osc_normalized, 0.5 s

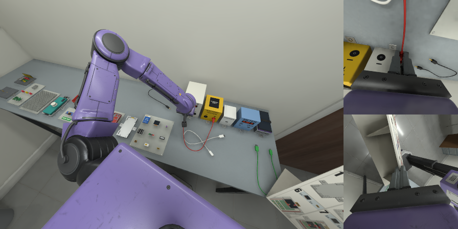R 373 -595 284, -47 17 -87, -82 30 50, 2. L 501 181 52, 36 9 -93, -25 97 0, 11. Base. Head 32 56. Camera 107 37 652, 47 30 -83, 53 -85 0

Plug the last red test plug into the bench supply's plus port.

[0.000, 0.000, 0.000, 0.000, 0.000, 0.000, 1.00, 0.036, 0.011, 0.001, 0.000, -0.008, -0.009, 1.00, 0.000, 0.000, 0.000, 0.000, 0.000]
